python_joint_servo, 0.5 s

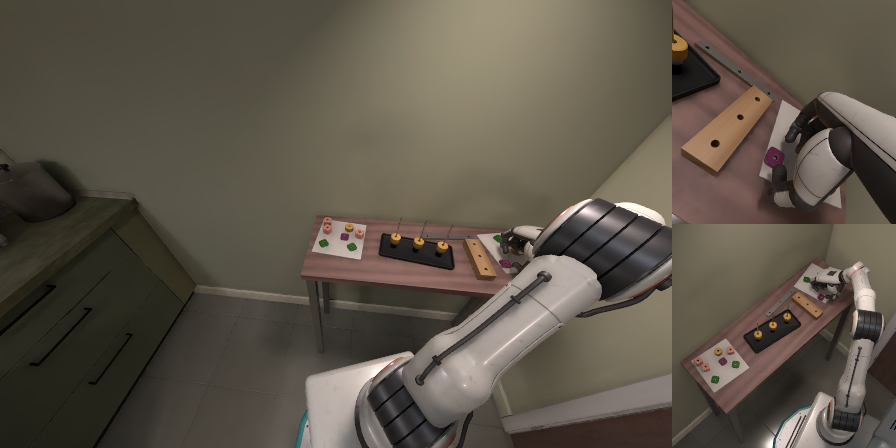R joints 72 33 88 30 56 -102, 378 -578 34, 0 0 -100, 98 -22 0, 25, tips 24 34 154, 24 99 156, 9 62 105, -14 57 94, -30 56 84. Torso joints 491. Base. Camera 21 136 683, 71 -15 -69, -21 -98 0
arm.servo_j([1.260, 0.581, 1.535, 0.520, 0.970, -1.782])
arm.gripper.move(0.025)
arm.move_thumb(0.024, 0.034, 0.154)
arm.move_index(0.024, 0.099, 0.156)
arm.move_middle(0.009, 0.062, 0.105)
arm.move_ring(-0.014, 0.057, 0.094)
arm.move_little(-0.030, 0.056, 0.084)
torso.move(0.491)
base.move(0.000, 0.000, 0.000)

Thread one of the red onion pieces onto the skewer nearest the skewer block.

arm.servo_j([1.260, 0.613, 1.552, 0.566, 0.928, -1.819])
arm.move_index(0.023, 0.099, 0.156)
arm.move_middle(0.008, 0.062, 0.105)
arm.move_ring(-0.014, 0.057, 0.093)
